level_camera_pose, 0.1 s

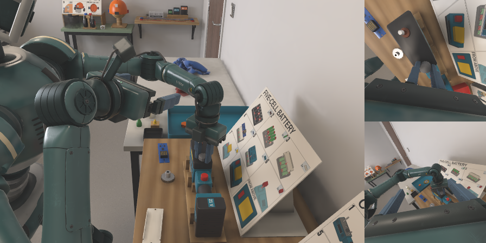R -58 234 517, 43 26 86, 87 12 -48, 110. L 82 525 679, 0 100 0, 78 0 -62, 26. Base. Camera 1511, 2 51 86, 100 -4 0
R486559379543526586587512452110 L521631420500600500578500438026 B500500500

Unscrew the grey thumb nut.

L521631420500600500599500485000
